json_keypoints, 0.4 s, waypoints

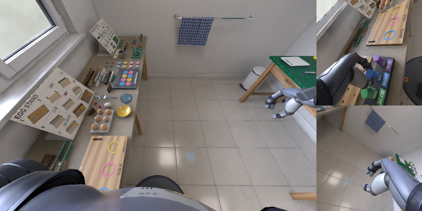R 439 -382 1160, 0 0 -100, 100 0 0, 29, tips 15 25 124, 23 69 125, 6 69 125, -10 40 66, -22 39 59. L -165 234 879, 1 -1 -100, -60 -80 0, 20, tips 14 -28 125, 22 -62 125, 6 -63 125, -10 -43 56, -22 -42 51. Base. Head 9 53. Camera 125 9 1522, 60 10 -79, 15 -99 0
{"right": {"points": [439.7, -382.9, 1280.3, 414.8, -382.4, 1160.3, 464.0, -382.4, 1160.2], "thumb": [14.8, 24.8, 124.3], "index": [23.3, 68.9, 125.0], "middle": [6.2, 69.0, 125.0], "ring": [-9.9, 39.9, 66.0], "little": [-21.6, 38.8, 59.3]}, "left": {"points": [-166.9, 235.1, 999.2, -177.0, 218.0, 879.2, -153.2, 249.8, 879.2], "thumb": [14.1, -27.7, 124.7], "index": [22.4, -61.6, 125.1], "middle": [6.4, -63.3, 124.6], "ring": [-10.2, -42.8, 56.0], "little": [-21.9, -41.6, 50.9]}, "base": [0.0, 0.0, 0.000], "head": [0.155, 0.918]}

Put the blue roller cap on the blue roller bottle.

{"right": {"points": [439.0, -380.9, 1281.4, 414.3, -380.5, 1161.5, 463.4, -380.6, 1161.4], "thumb": [14.6, 24.8, 124.3], "index": [23.4, 68.7, 124.9], "middle": [6.2, 69.1, 124.9], "ring": [-9.9, 40.0, 65.6], "little": [-21.5, 38.8, 59.3]}, "left": {"points": [-167.2, 236.3, 995.2, -173.1, 224.9, 875.2, -158.3, 244.8, 875.1], "thumb": [17.3, -51.4, 116.7], "index": [21.5, -50.3, 121.2], "middle": [6.0, -56.2, 122.4], "ring": [-10.3, -43.0, 55.9], "little": [-21.5, -41.6, 50.8]}, "base": [-0.1, 0.0, 0.000]}
